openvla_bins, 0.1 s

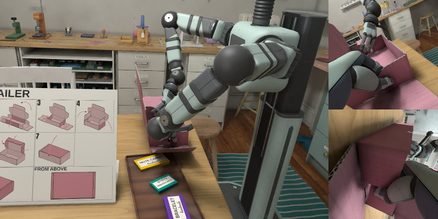R -35 23 1155, -71 69 11, 22 37 -90, 0, tips 12 32 104, 18 41 105, 3 41 104, -11 40 101. L 38 105 977, 37 65 66, 23 62 -75, 0, tips 12 -34 105, 17 -44 106, 3 -45 105, -11 -44 101. Base. Camera 1271, 6 -91 -41

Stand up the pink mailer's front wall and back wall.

129 130 129 128 127 131 0 128 128 128 128 128 128 128 128 128 128 128 128 128 128 128 128 128 128 0 128 128 128 128 128 128 128 128 128 128 128 128 128 128 128
